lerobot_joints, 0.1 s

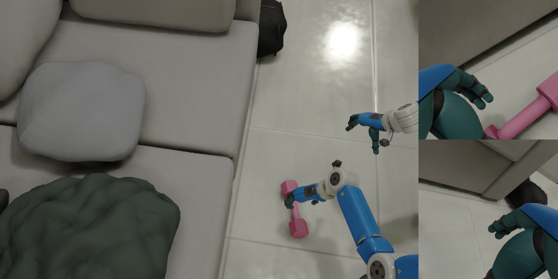R joints 76 38 -87 99 -139 69 -89, 591 -19 324, 0 0 -100, 100 0 0, 96, tips 15 -12 123, 21 106 124, 4 106 125. L joints 22 11 -25 71 -13 -75 90, 598 189 115, 8 -14 -99, -55 -83 8, 60, tips 15 -10 125, 21 -85 126, 4 -84 125. Torso joints 69. Base. Camera 69 933 1577, 51 -35 -79, -57 -82 -1
{"right_j1.pos": 75.8, "right_j2.pos": 38.1, "right_j3.pos": -87.1, "right_j4.pos": 99.3, "right_j5.pos": -138.8, "right_j6.pos": 69.2, "right_j7.pos": -89.4, "right_grip.pos": 100, "right_thumb_x.pos": 15.0, "right_thumb_y.pos": -12.0, "right_thumb_z.pos": 123.1, "right_index_x.pos": 21.2, "right_index_y.pos": 105.6, "right_index_z.pos": 124.3, "right_middle_x.pos": 4.0, "right_middle_y.pos": 106.3, "right_middle_z.pos": 125.3, "left_j1.pos": 21.9, "left_j2.pos": 11.1, "left_j3.pos": -24.7, "left_j4.pos": 71.1, "left_j5.pos": -13.0, "left_j6.pos": -75.4, "left_j7.pos": 90.2, "left_grip.pos": 62, "left_thumb_x.pos": 15.1, "left_thumb_y.pos": -9.6, "left_thumb_z.pos": 124.6, "left_index_x.pos": 21.1, "left_index_y.pos": -84.6, "left_index_z.pos": 125.5, "left_middle_x.pos": 4.2, "left_middle_y.pos": -84.2, "left_middle_z.pos": 125.4, "t1.pos": 69.1, "forward.pos": 0.0, "left.pos": 0.0, "turn_left.pos": 0.0}

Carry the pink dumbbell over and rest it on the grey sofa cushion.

{"right_j1.pos": 75.8, "right_j2.pos": 38.1, "right_j3.pos": -87.1, "right_j4.pos": 99.3, "right_j5.pos": -138.8, "right_j6.pos": 69.2, "right_j7.pos": -89.4, "right_grip.pos": 100, "right_thumb_x.pos": 15.0, "right_thumb_y.pos": -12.0, "right_thumb_z.pos": 123.1, "right_index_x.pos": 21.2, "right_index_y.pos": 105.6, "right_index_z.pos": 124.3, "right_middle_x.pos": 4.0, "right_middle_y.pos": 106.3, "right_middle_z.pos": 125.3, "left_j1.pos": 25.5, "left_j2.pos": 9.9, "left_j3.pos": -25.8, "left_j4.pos": 65.0, "left_j5.pos": -12.3, "left_j6.pos": -74.7, "left_j7.pos": 94.8, "left_grip.pos": 62, "left_thumb_x.pos": 15.2, "left_thumb_y.pos": -9.3, "left_thumb_z.pos": 124.6, "left_index_x.pos": 21.1, "left_index_y.pos": -83.9, "left_index_z.pos": 124.8, "left_middle_x.pos": 4.2, "left_middle_y.pos": -84.1, "left_middle_z.pos": 125.4, "t1.pos": 69.6, "forward.pos": 0.0, "left.pos": 0.0, "turn_left.pos": 0.0}
